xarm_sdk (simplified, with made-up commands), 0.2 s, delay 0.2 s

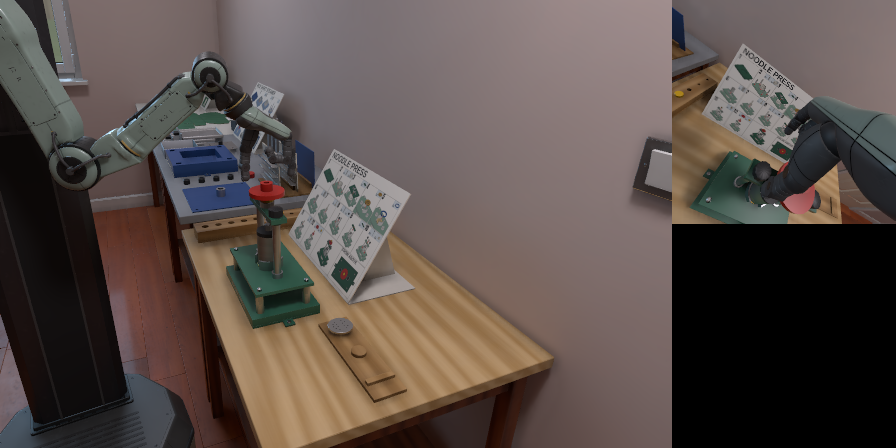R 248 502 1054, -1 0 -100, 13 99 0, 63, tips 20 -1 149, 20 108 150, 8 52 89, -13 49 79. Base. Camera 1246 85 1397, -78 47 -40, 51 86 3
arm.set_servo_cartesian([247.7, 502.1, 1053.9, 179.9, -0.3, 172.5])
arm.set_gripper_position(462)
arm.move_thumb(19.5, -1.4, 148.7)
arm.move_index(19.8, 108.3, 150.0)
arm.move_middle(8.2, 52.5, 89.4)
arm.move_ring(-13.5, 48.7, 79.4)
base.move(0.0, 0.0, 0.0)

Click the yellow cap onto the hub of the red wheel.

arm.set_servo_cartesian([165.2, 544.9, 1017.1, 179.0, -0.4, 172.5])
arm.set_gripper_position(285)
arm.move_thumb(19.5, 15.4, 142.2)
arm.move_index(21.4, 90.6, 132.7)
arm.move_ring(-13.5, 48.6, 79.1)
